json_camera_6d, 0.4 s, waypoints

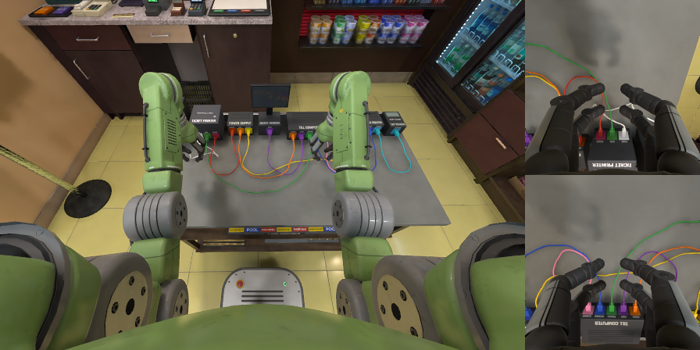R 218 -77 685, 0 55 84, -100 5 -3, 21, tips 19 -19 147, 18 19 146, -18 19 147, -18 -18 147. L -251 -73 682, 0 55 84, -100 -1 1, 21, tips 19 19 146, 18 -19 147, -18 -19 146, -18 19 146. Base. Head 0 58. Camera 677, 0 -53 -85
{"right": {"position": [0.218, -0.077, 0.685], "rotation": [0.058, 0.837, -0.545, -0.998, 0.050, -0.030], "gripper": 0.021, "thumb": [0.019, -0.019, 0.147], "index": [0.018, 0.019, 0.146], "middle": [-0.018, 0.019, 0.147], "ring": [-0.018, -0.018, 0.147]}, "left": {"position": [-0.251, -0.073, 0.682], "rotation": [-0.012, 0.838, -0.545, -1.000, -0.009, 0.008], "gripper": 0.021, "thumb": [0.019, 0.019, 0.146], "index": [0.018, -0.019, 0.147], "middle": [-0.018, -0.019, 0.146], "ring": [-0.018, 0.019, 0.146]}, "base": [0.000, 0.000, 0.000], "head": [0.000, 1.012]}

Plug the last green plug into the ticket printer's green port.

{"done": true}
